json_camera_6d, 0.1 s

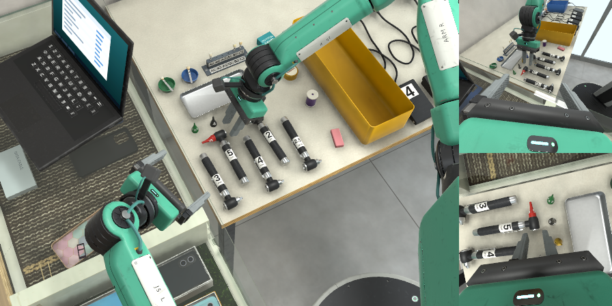R 4 -68 1293, -36 60 72, -44 -79 43, 30. L -94 47 1023, 48 -37 79, 72 68 -12, 110. Camera 1137, 1 -48 -88
{"right": {"position": [0.004, -0.068, 1.293], "rotation": [-0.821, 0.165, -0.546, -0.444, -0.786, 0.430], "gripper": 0.030}, "left": {"position": [-0.094, 0.047, 1.023], "rotation": [0.500, -0.628, -0.596, 0.720, 0.684, -0.118], "gripper": 0.110}}

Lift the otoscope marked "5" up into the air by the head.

{"right": {"position": [0.000, -0.059, 1.304], "rotation": [-0.820, 0.165, -0.548, -0.444, -0.788, 0.427], "gripper": 0.030}, "left": {"position": [-0.094, 0.047, 1.022], "rotation": [0.500, -0.628, -0.597, 0.719, 0.684, -0.118], "gripper": 0.110}}
